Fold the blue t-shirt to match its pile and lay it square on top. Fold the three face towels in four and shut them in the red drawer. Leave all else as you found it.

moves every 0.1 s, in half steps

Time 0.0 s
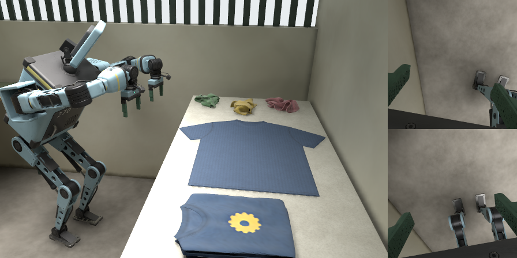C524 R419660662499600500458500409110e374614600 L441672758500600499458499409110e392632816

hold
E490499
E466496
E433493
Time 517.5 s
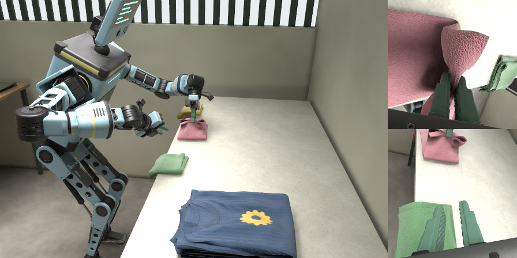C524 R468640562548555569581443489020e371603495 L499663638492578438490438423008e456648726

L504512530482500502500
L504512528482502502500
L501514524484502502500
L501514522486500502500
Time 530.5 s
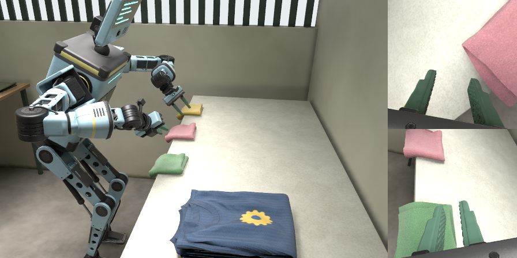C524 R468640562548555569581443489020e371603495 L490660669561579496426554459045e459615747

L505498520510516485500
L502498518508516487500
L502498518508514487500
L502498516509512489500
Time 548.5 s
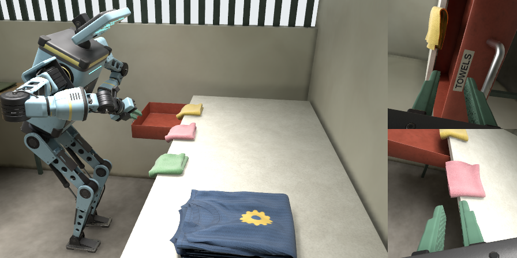C524 R437640602547555569581443490020e339603534 L407688748598515485485599502034e374638816

L539440491
L553444487
L561458484500500500500
L562472484502500502500
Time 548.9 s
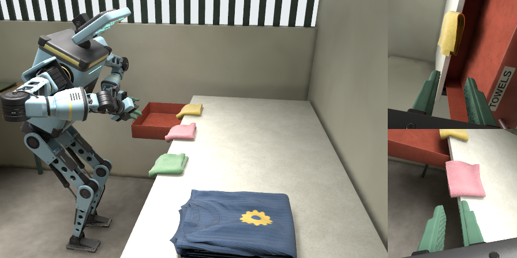C524 R437640602547555569581443490020e339603534 L417676745598514485486599502034e376632819

L568482481
L572488479501500504500
L574494479501500506500e535498490
L572496479501500506500e537500487
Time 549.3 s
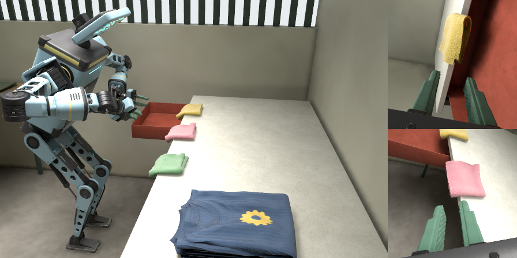C524 R437640602547555569581443490020e340603534 L432673740597517485483599502034e382631817

L568500479e536504485
L564502480501500504500
L559506485502500504500
L555510485501502504500
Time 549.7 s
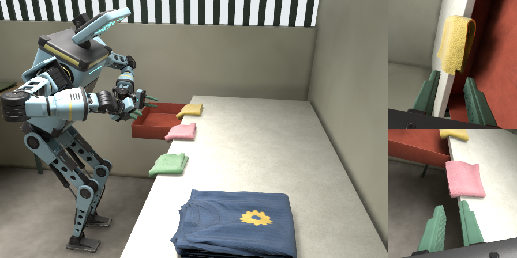C524 R437640602547555569581443490020e339603534 L445673737597519486481598503034e389632814

L551514486501500504500
L547514486501500504500
L541514489
L537514491500500502500
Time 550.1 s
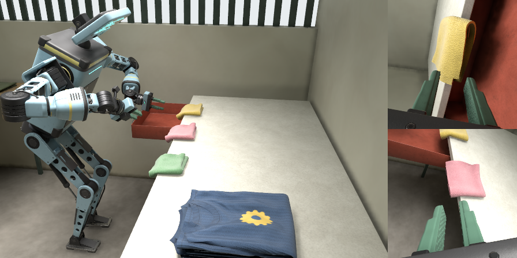C524 R437640602547555569581443490020e339603534 L457677734596522485478598503034e393634811

L533516492500500502500
L531516490
L527516493502500502500
L525512493
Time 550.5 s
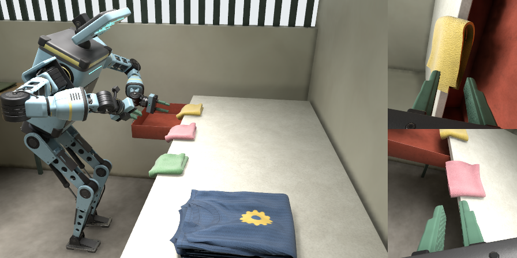C524 R437640602547555569581443490020e339603534 L464680732596523486477597503034e397636808

L516508496500500502500
hold
hold
hold
hold
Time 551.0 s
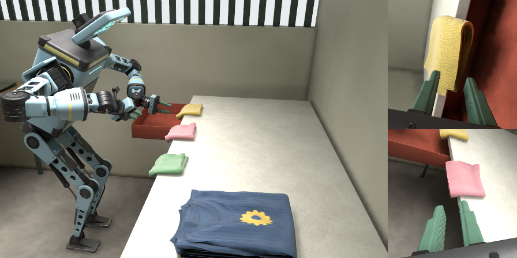C524 R437640602547555569581443490020e339603534 L466681731596524486476597503034e398636807

L510502497500500500540e509498495
L519506494500500500540e515498492
L525510491500500500540
L529512490500500500531
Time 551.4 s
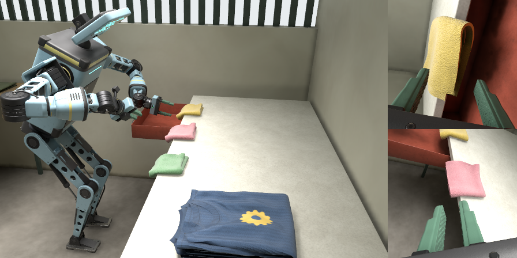C524 R437640602547555569581443490020e339603534 L469682730596524486476597503070e400637805

L537512489
L543510491
L547510490
L552510493
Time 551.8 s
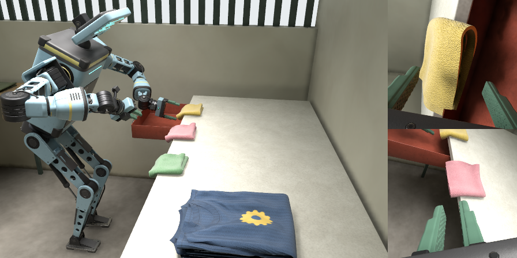C524 R437640602547555569581443490020e339603534 L479685728596524486476597503086e404639801

L550508494e524498481
L548504494
L541504493
L535504493
